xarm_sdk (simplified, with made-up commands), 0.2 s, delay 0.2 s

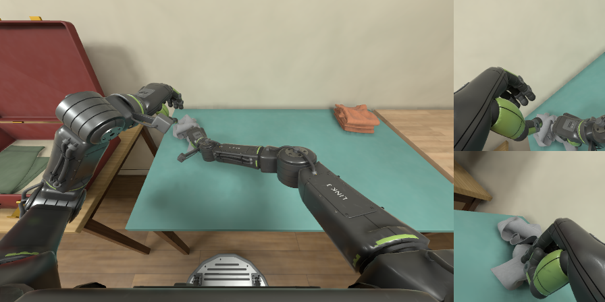R 635 172 842, 47 26 -84, 73 41 54, 0, tips 21 44 80, 17 48 125, 6 43 75, -10 41 66, -22 39 60. L 483 151 1108, 51 -13 -85, -82 21 -53, 29, tips 15 -25 125, 21 -69 125, 4 -69 125, -12 -69 121, -28 -71 109. Base. Head 0 48. Camera 102 2 1364, 67 0 -74, 0 -100 0
right.set_servo_cartesian([635.5, 172.0, 842.0, 147.5, 0.1, 119.4])
right.set_gripper_position(0)
right.move_thumb(21.5, 44.4, 80.3)
right.move_index(17.5, 48.1, 124.7)
right.move_middle(5.9, 43.3, 74.7)
right.move_ring(-10.2, 40.5, 66.5)
right.move_little(-22.4, 38.5, 59.6)
left.set_servo_cartesian([483.3, 150.8, 1108.0, -148.2, -0.1, -104.5])
left.set_gripper_position(253)
left.move_thumb(14.9, -25.3, 124.6)
left.move_index(21.0, -69.1, 124.9)
left.move_middle(4.0, -68.7, 125.1)
left.move_ring(-12.1, -69.1, 121.2)
left.move_little(-27.9, -70.8, 109.2)
base.move(0.0, 0.0, 0.0)
head.move(0.1, 47.9)

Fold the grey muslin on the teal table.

right.set_servo_cartesian([635.7, 172.4, 835.0, 147.5, 0.2, 119.4])
right.move_thumb(21.6, 44.4, 80.5)
right.move_index(17.5, 48.1, 124.8)
right.move_middle(5.8, 43.3, 74.6)
right.move_ring(-10.2, 40.5, 66.4)
right.move_little(-22.4, 38.5, 59.5)
left.set_servo_cartesian([483.4, 151.0, 1108.0, -148.3, -0.1, -104.5])
left.move_thumb(14.7, -24.7, 124.5)
left.move_index(20.9, -69.2, 125.7)
left.move_middle(4.1, -68.5, 124.8)
left.move_ring(-12.1, -69.2, 121.1)
left.move_little(-28.0, -70.7, 109.3)
base.move(0.1, 0.1, 0.0)
